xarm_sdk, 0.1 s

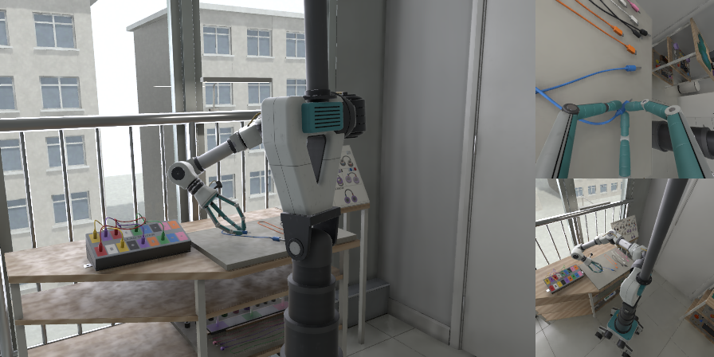R 442 -195 71, -63 -38 -68, -74 57 37, 8, tips 0 -12 199, 6 4 197, -11 6 200. Base. Camera -628 870 533, 65 -74 -18, -75 -66 -1
arm.set_servo_cartesian([442.4, -194.8, 71.5, 151.5, -39.5, -108.6])
arm.set_gripper_position(40)
arm.move_thumb(0.0, -12.3, 199.1)
arm.move_index(5.9, 3.6, 197.4)
arm.move_middle(-10.6, 6.4, 199.7)
base.move(0.0, 0.0, 0.0)

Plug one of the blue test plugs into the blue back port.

arm.set_servo_cartesian([450.8, -149.0, 70.2, 152.1, -39.5, -96.9])
arm.set_gripper_position(0)
arm.move_thumb(0.0, -8.9, 198.2)
arm.move_index(6.4, 4.3, 197.4)
arm.move_middle(-5.9, 2.0, 197.3)
base.move(0.1, 0.0, 0.0)
